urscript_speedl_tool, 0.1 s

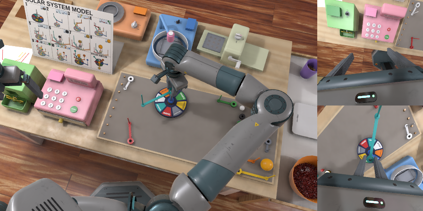R 49 1030 482, -1 100 0, -47 -1 88, 28. L -495 873 390, 0 100 0, 100 0 4, 128. Base. Camera 1177, -1 93 37, 100 1 0

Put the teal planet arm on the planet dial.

speedl(in_tool([-0.002, -0.002, 0.052, 0.00, 0.00, 0.00]), a=5) # right
rq_move(219) # right
speedl(in_tool([0.000, 0.000, 0.000, 0.00, 0.00, 0.00]), a=5) # left
rq_move(0) # left
set_base([0.000, 0.000, 0.00])
